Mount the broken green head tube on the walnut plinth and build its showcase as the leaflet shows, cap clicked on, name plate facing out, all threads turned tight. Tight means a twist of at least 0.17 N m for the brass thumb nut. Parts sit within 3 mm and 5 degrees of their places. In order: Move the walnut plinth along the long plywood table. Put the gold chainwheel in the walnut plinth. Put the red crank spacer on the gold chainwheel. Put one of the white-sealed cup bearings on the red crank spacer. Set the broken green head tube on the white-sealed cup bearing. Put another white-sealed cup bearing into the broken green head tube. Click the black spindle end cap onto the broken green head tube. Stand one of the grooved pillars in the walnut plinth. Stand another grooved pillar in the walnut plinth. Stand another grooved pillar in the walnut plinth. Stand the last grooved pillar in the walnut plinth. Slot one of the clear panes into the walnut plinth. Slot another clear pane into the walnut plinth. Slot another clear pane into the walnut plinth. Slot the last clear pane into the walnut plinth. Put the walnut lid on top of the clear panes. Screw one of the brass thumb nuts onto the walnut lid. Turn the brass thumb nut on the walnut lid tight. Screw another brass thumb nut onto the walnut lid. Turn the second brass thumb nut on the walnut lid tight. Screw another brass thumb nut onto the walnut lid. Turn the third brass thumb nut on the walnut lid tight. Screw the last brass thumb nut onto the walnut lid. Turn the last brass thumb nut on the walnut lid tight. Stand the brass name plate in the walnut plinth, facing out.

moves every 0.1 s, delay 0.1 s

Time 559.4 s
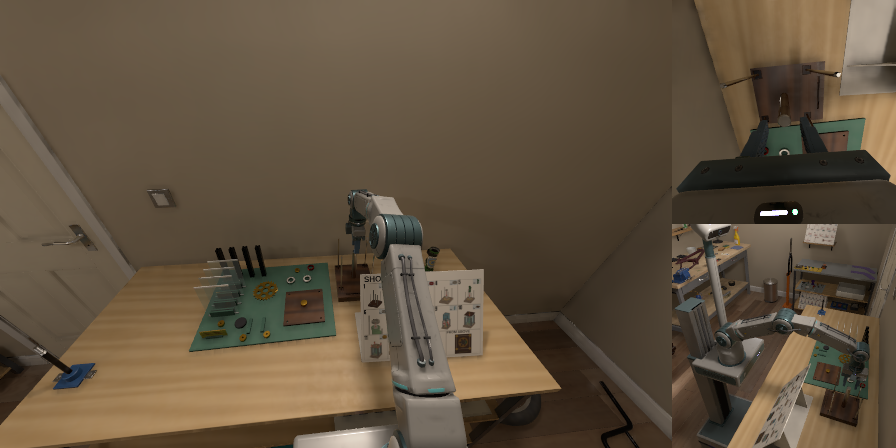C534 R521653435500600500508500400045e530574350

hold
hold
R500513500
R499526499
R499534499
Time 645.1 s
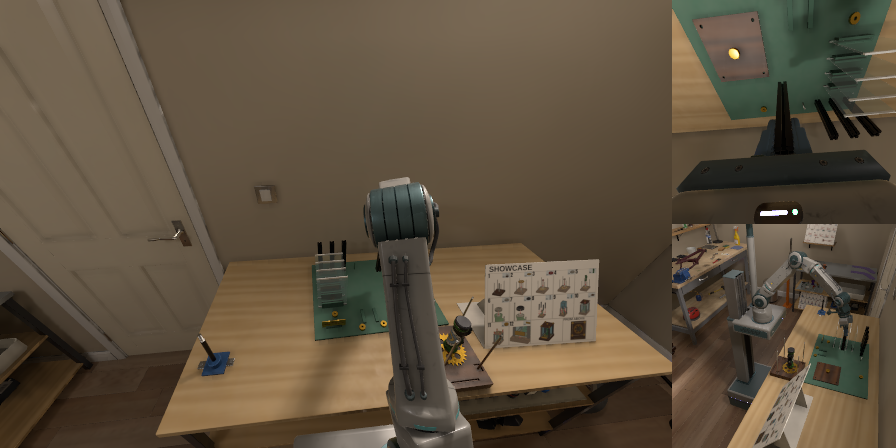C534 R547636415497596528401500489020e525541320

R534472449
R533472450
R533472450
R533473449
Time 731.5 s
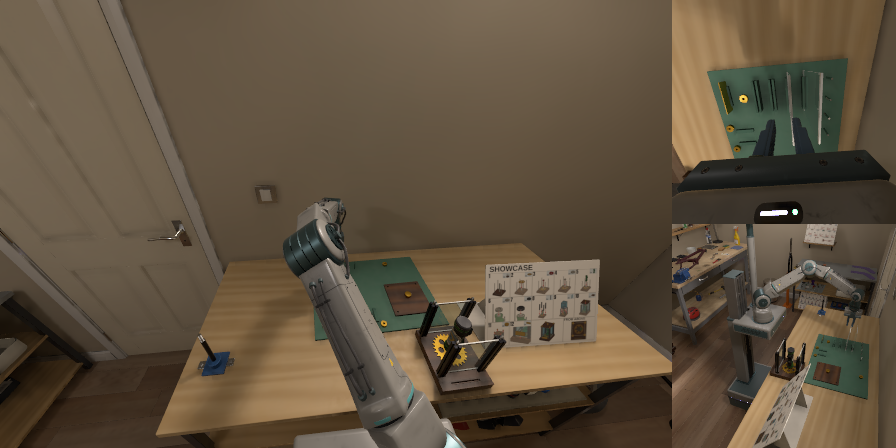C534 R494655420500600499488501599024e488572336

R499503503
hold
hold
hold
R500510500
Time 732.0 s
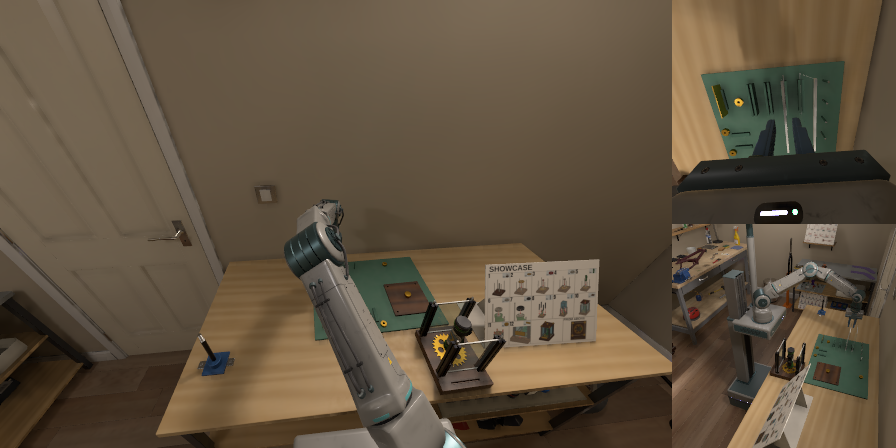C534 R494656421500600500488500599024e488573336

R501521501
R502527502
R502525502
R501517500
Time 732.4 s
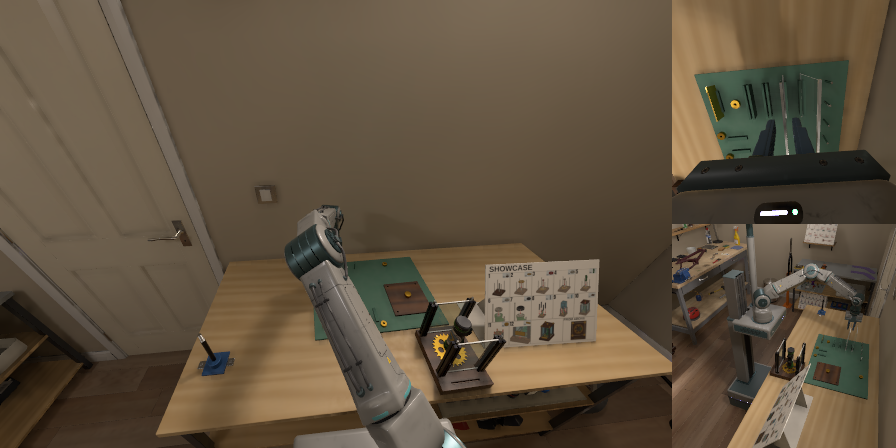C534 R494664422500600500488500599024e487577338

R500510500
hold
hold
R501500500500499500477
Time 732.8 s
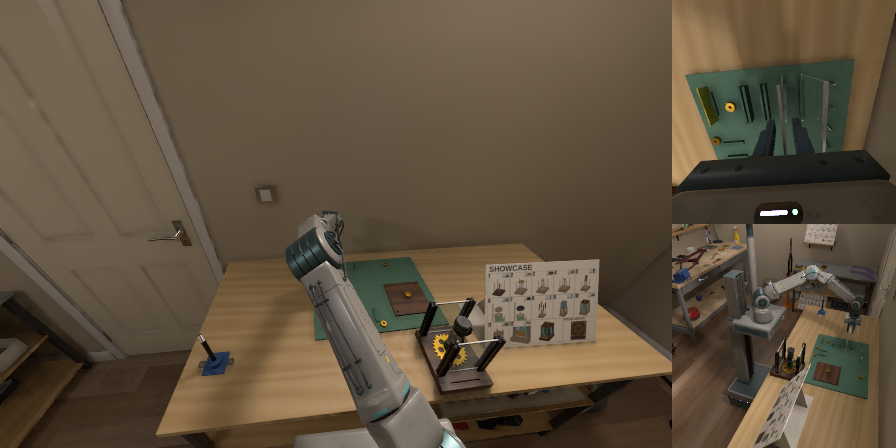C534 R494668422500600500488500599024e487578339

hold
R500500499500500500500
hold
R500500500
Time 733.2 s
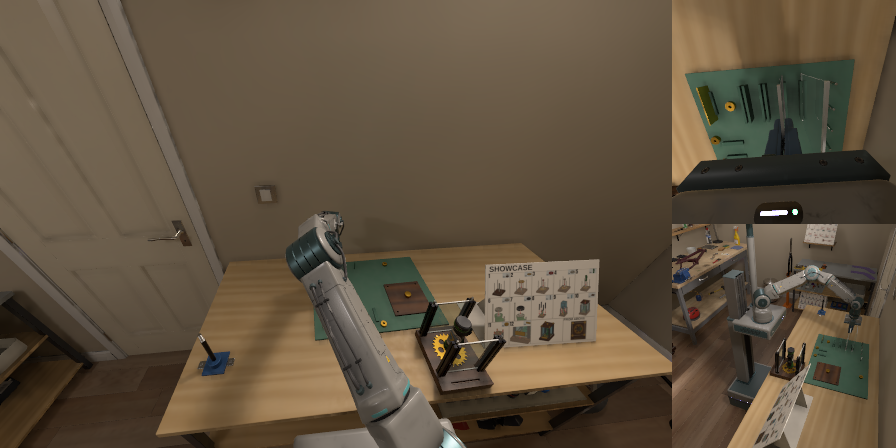C534 R494668421500600500488500599003e487578339

hold
hold
hold
R500489500
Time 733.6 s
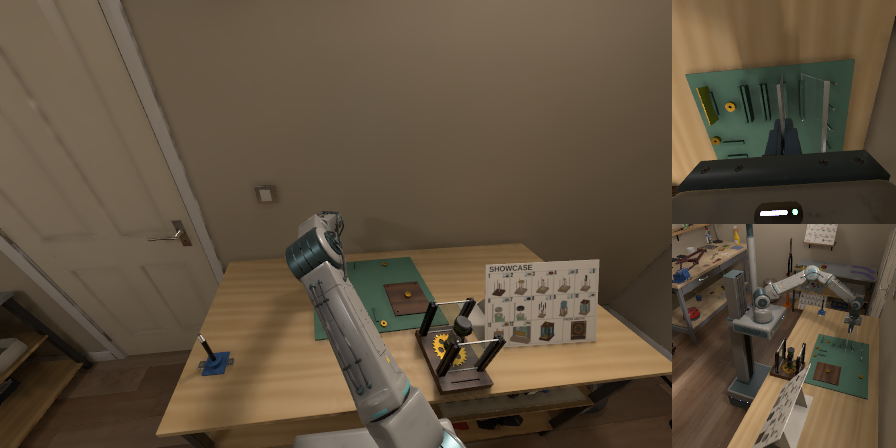C534 R494668422500600500488500599003e487578339

R500478500e499492495
R500469500
R502469498500499500500
R511474491500495500500
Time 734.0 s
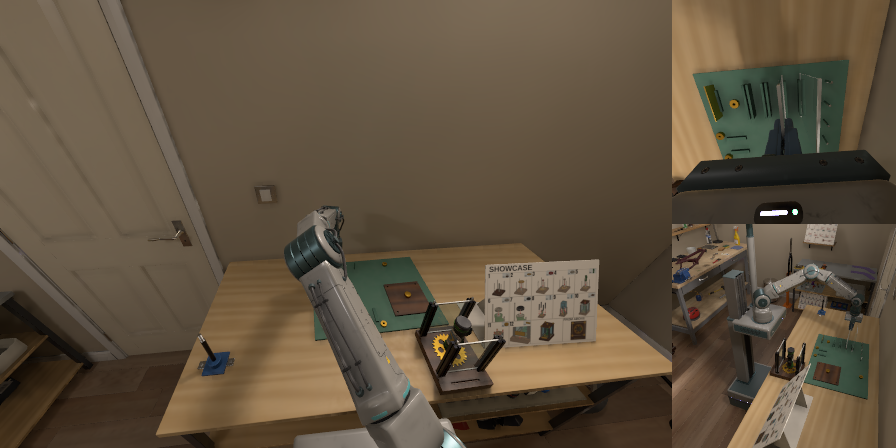C534 R494659422500600500488500599003e487574337

R522480481500491500500
R534480472500486500500
R542477466500482500500
R546475463500478500500
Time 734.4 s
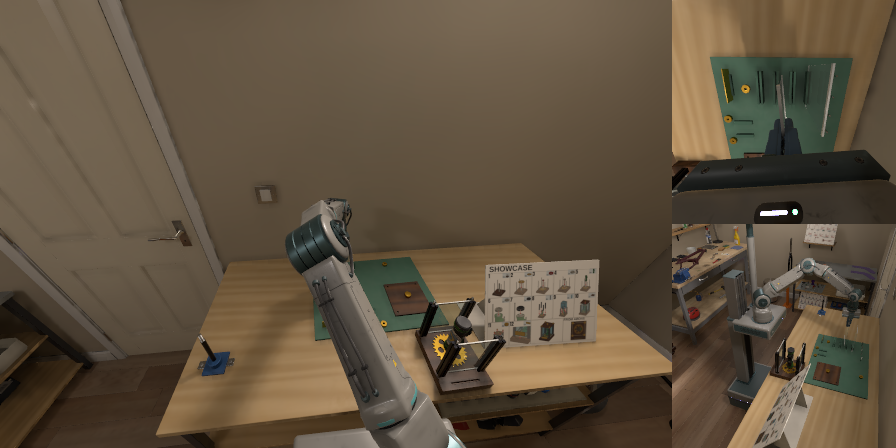C534 R505650413500600500472500596003e493560329

R546475462500476500500
R545476462499475499500
R545476463499474499500e526469472
R546475463499474499500
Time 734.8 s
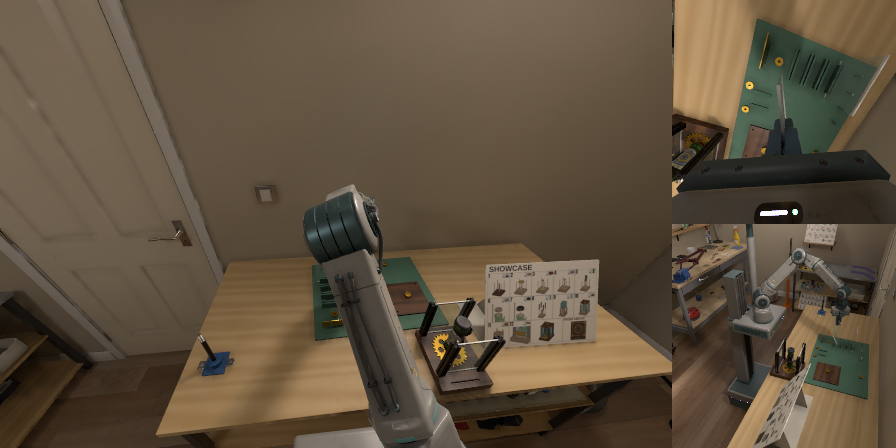C534 R523640397500600500441500581003e504544317

R546475463500473500500
R546475462500473500500
R546475462500473499500
R546475463499474499500
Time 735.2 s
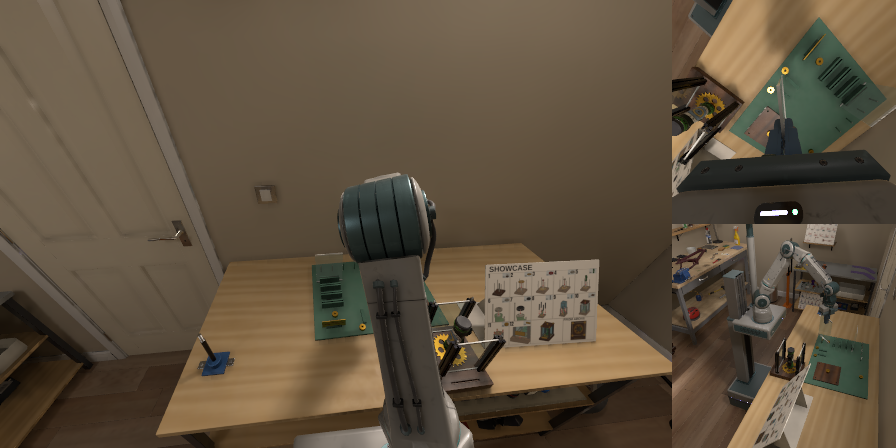C534 R542630381500600500415499553003e517533303

R546476463499474499500
R547476463499475499500
R546476463500476499500
R546478462500478500500
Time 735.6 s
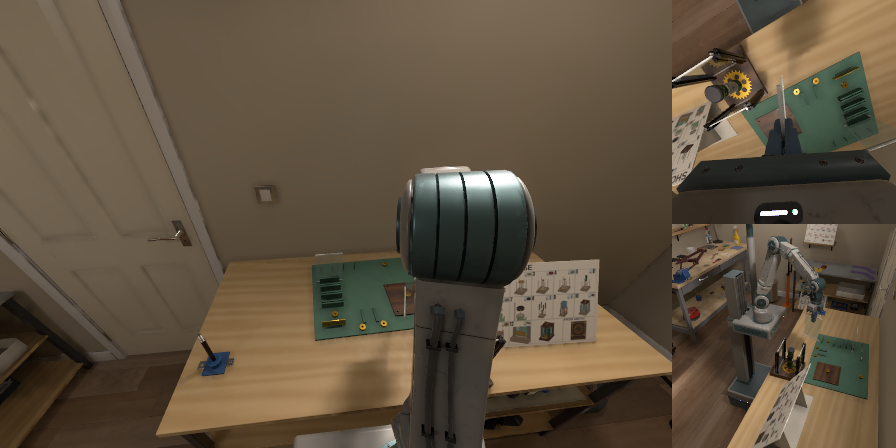C534 R561620366501600500402501518003e529527289

R545482463499480500500
R537491471499484499500
R525499481500489499500
R512503491
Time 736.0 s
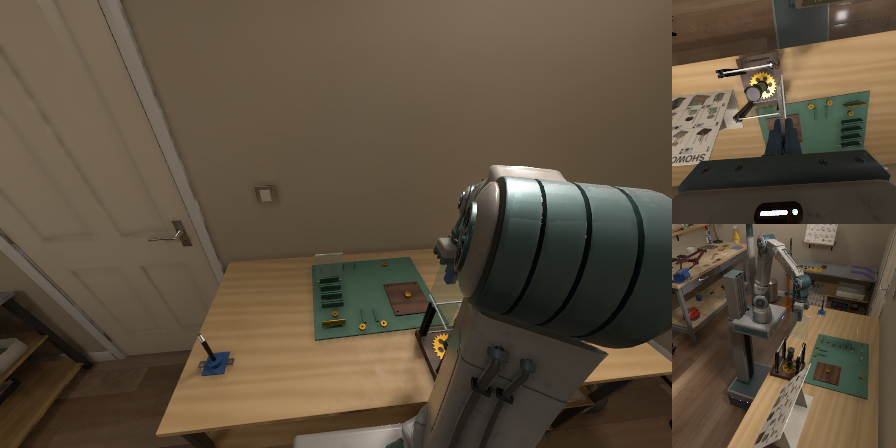C534 R577614352501600500400501492003e535526280

R504503497
hold
R500500500
hold
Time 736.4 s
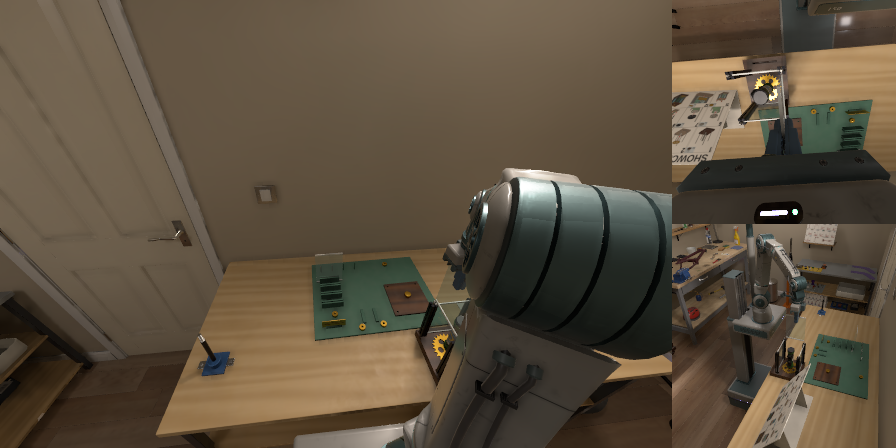C534 R579616350501600500401501489003e535526280

hold
R501507498
R501513497
R501513497
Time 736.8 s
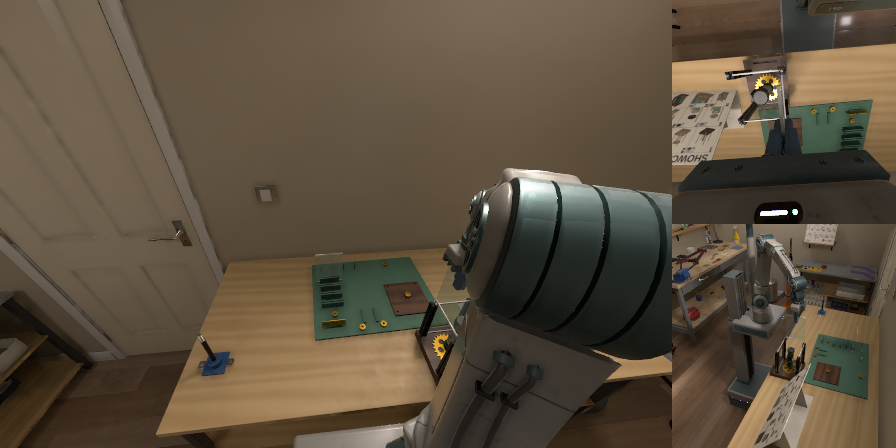C534 R579617350501600500401501489003e535526281

R500509499
R500507500
R500507500
hold
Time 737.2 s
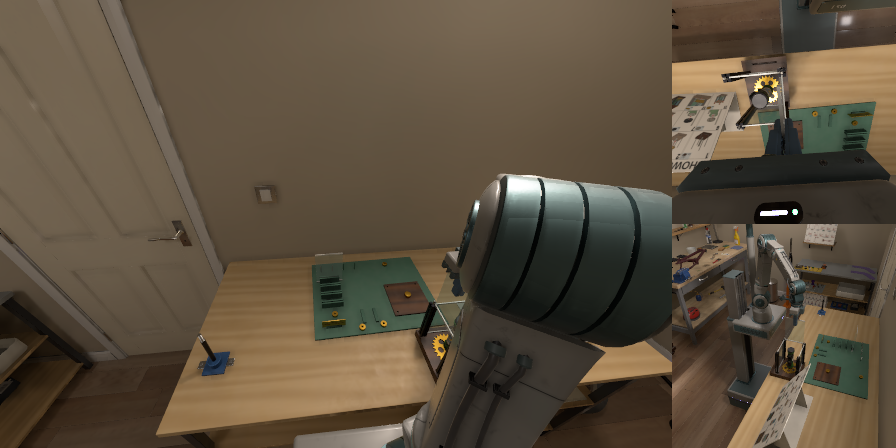C534 R579621349501600500401501490003e535526283

R500501500
hold
hold
R500519500
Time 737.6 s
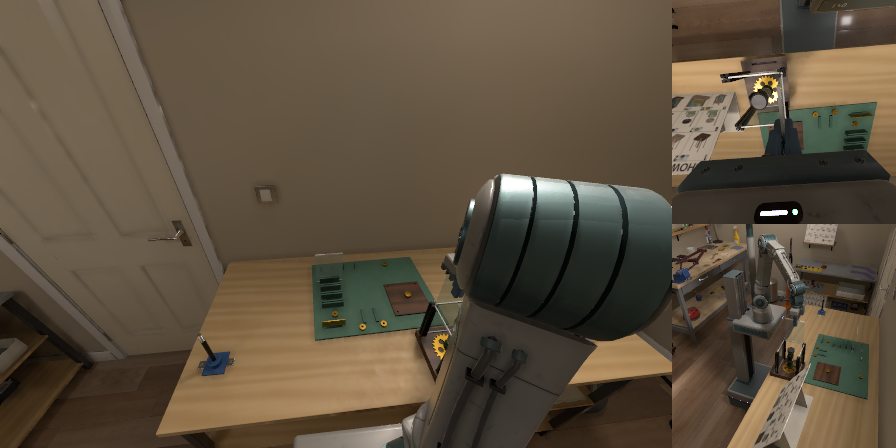C534 R579622349501600500401501490003e535526283

R500538500
R500548501
R501546500e493510536
R501546499
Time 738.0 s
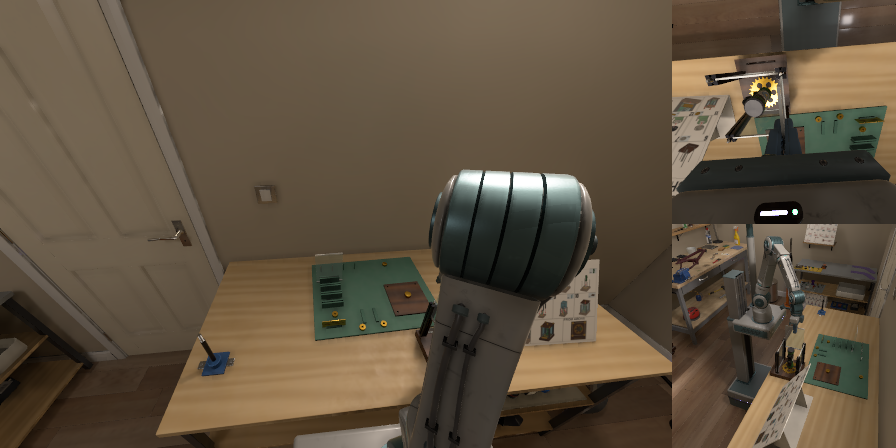C534 R579640349500600499401500489003e532529295

R500546500
R500546500
R501543499
R501531499
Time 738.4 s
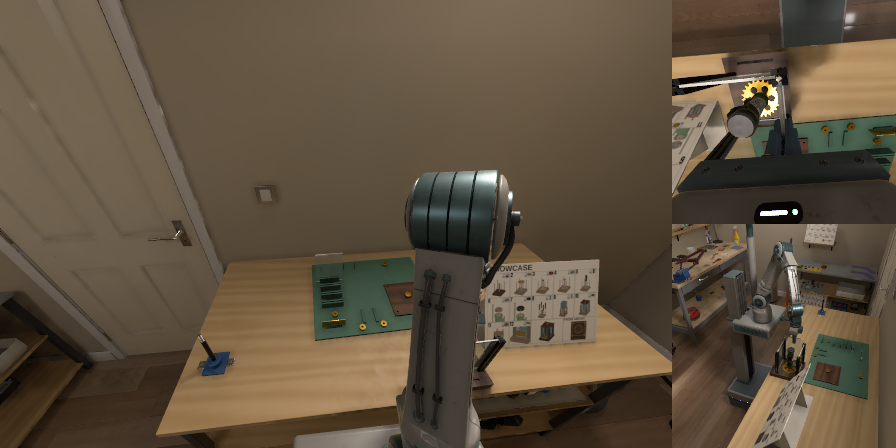C534 R579659349500600500401500489003e533535310

R501516499500500499500
R501505499
hold
hold
R501501499500500500518
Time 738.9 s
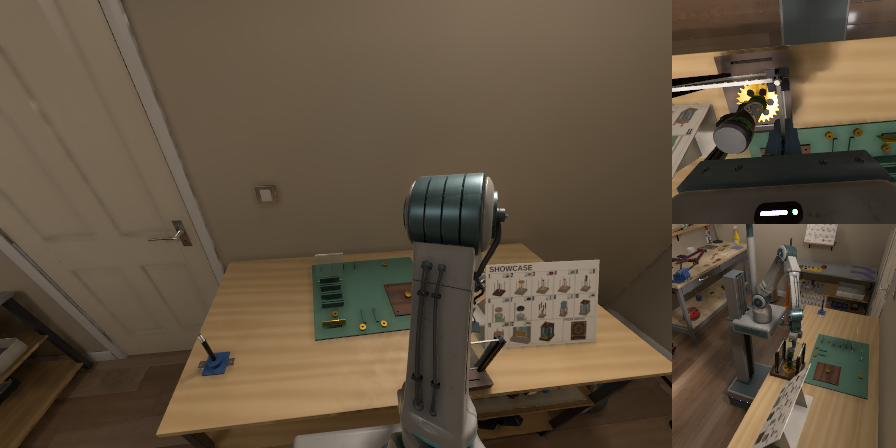C534 R580663349501600499401500489003e534537314

hold
R500500500
hold
R499493500
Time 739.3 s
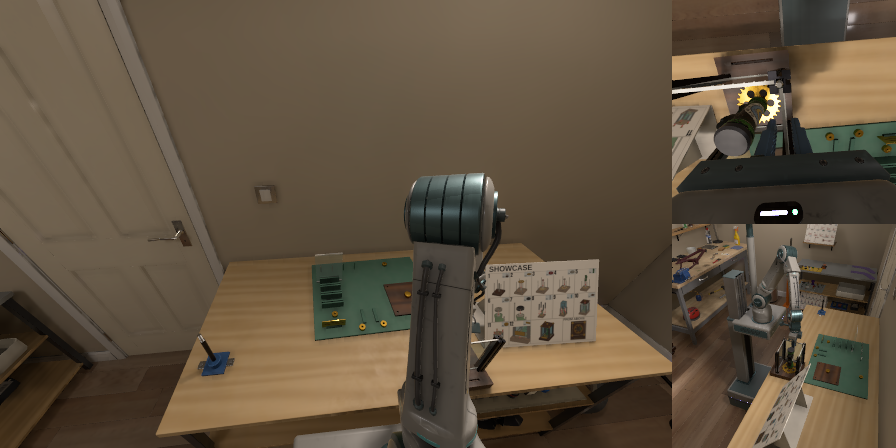C534 R580663349500600499401500489021e534537314

R500483500
R500467501500499500500
R499451501500498500500
R495442504500494500500
